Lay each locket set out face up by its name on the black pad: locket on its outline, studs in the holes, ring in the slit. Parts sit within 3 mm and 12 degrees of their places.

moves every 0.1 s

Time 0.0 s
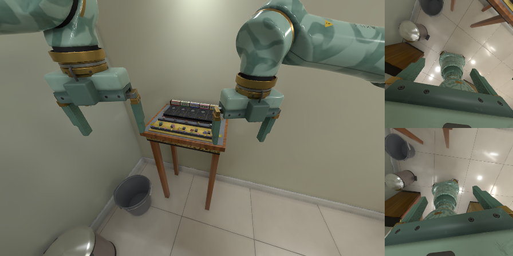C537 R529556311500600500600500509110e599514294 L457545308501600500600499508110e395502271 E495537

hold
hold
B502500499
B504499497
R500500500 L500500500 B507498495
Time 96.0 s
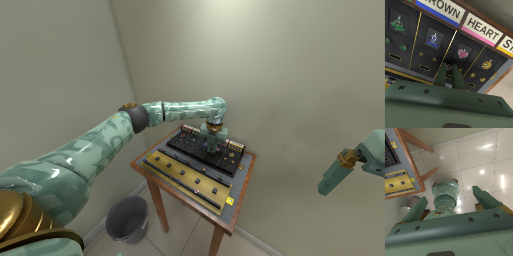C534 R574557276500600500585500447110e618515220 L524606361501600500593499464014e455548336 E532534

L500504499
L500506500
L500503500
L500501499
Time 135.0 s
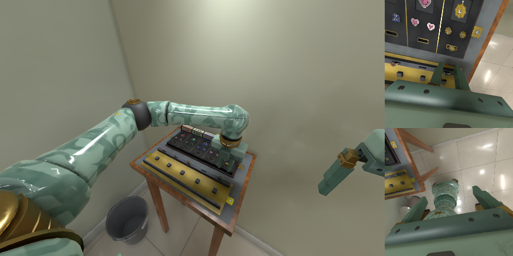C534 R574557276500600500585500447110e618515220 L531601331501600500584499446026e459545336 E532534

L486501475
L491503483
L495505491
L498504496
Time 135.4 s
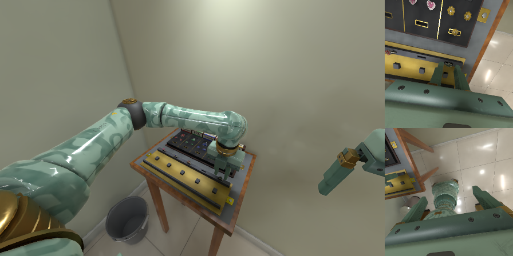C534 R574557276500600500585500447110e618515220 L528603325501600500584499446026e455544336 E532534

hold
hold
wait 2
L500503500
L500506500
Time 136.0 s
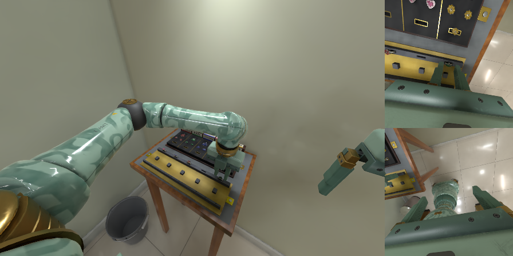C534 R574557276500600500585500447110e618515220 L528603325501600500584499446026e456545336 E532534

L499507499
L499506499
hold
L500501500
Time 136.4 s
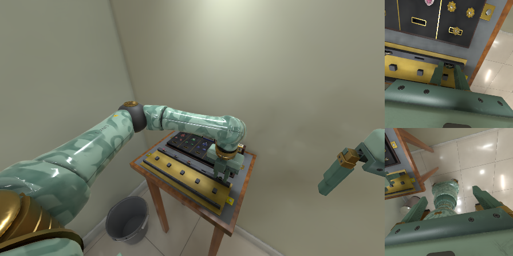C534 R574557276500600500585500447110e618515220 L528606325501600500584499446026e456547336 E532534

L500500500500500500474
hold
hold
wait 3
L500494500
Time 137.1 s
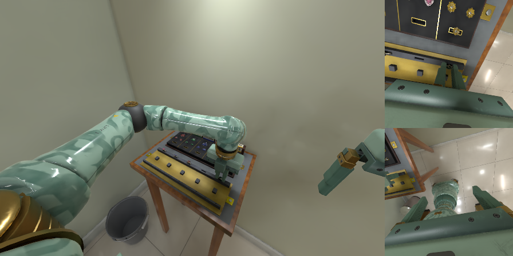C534 R574557276500600500585500447110e618515220 L528606325501600500584499446014e456547336 E532534

L499487500
L496481504
L492480509
L485485519
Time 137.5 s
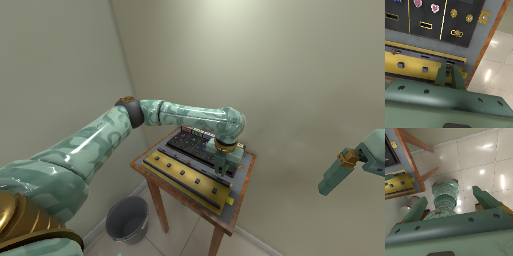C534 R574557276500600500585500447110e618515220 L526599327501600500584499446014e454542336 E532534

L477493528
L471498536
L469499539
L468499541
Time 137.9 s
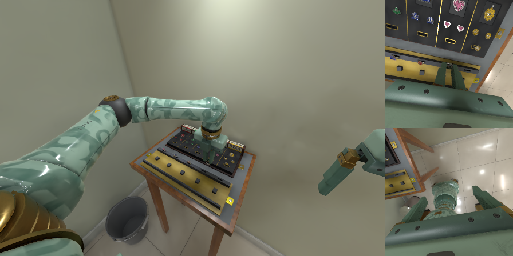C534 R574557276500600500585500447110e618515220 L515597341501600499584499446014e442542336 E532534

L468500541
L467500540
L468500540
L471499536
